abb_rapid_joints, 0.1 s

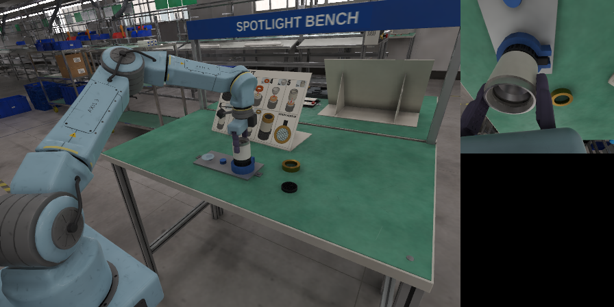R joints -31 61 -66 83 -98 -86 -116, 649 -27 98, 0 0 -100, 98 18 0, 58. Torso joints 521. Base. Camera 1 -463 457, 70 54 -46, 58 -81 -8
MoveAbsJ [-30.9,60.9,-66.0,83.4,-98.2,-86.2,-116.1], vmax, fine, tool0;
g_MoveTo 58.0;
Set_torso [521.1];
Set_base [0.0,0.0,0.0];

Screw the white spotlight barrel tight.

MoveAbsJ [-30.2,61.8,-67.7,83.4,-96.6,-87.4,-92.6], vmax, fine, tool0;
g_MoveTo 48.3;
Set_base [0.0,0.1,0.0];
